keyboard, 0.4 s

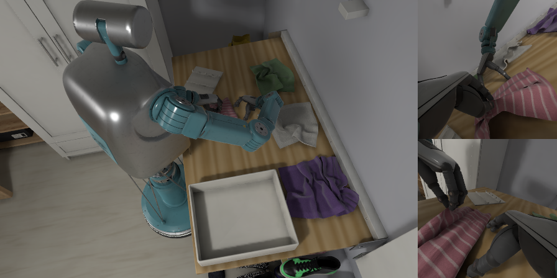R 38 1117 863, -48 87 -12, -32 -4 95, 91, tips 15 -6 124, 21 100 126, 4 100 125. L -76 1069 847, 27 96 4, -91 26 -33, 0, tips 15 -44 122, 20 -58 124, 4 -55 124. Base. Camera 1915, -9 84 54, 99 11 0

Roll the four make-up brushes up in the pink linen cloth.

R> x1 L> d7 r9 w2 i1 l2
